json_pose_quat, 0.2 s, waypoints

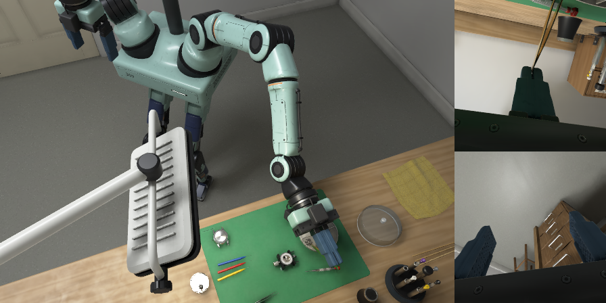R 295 34 270, 0 0 -100, 0 100 0, 94. L 477 727 87, 65 73 -20, -74 67 0, 1. Camera 782 622 828, -51 -24 -82, -43 90 0
{"right": {"position": [0.295, 0.034, 0.270], "rotation": [0.001, 0.000, 1.000, 0.000], "gripper": 0.094}, "left": {"position": [0.477, 0.727, 0.087], "rotation": [0.579, -0.315, 0.706, 0.260], "gripper": 0.001}}

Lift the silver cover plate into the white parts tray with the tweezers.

{"left": {"position": [0.478, 0.728, 0.088], "rotation": [0.579, -0.314, 0.706, 0.260], "gripper": 0.000}}
